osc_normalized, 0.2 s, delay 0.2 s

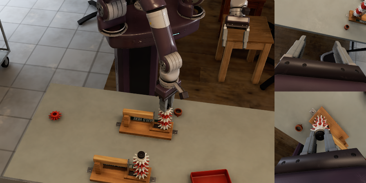R 460 -97 1017, 0 0 -100, 42 -91 0, 25. L 297 286 1099, 60 -33 -73, -47 -88 0, 76. Base. Camera 1273 -517 2001, -66 24 -71, 34 94 1

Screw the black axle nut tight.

[0.000, 0.000, 0.000, -0.001, -0.001, -0.005, 0.15, 0.000, 0.000, 0.000, 0.000, 0.000, 0.000, -0.63, 0.000, 0.000, 0.000]
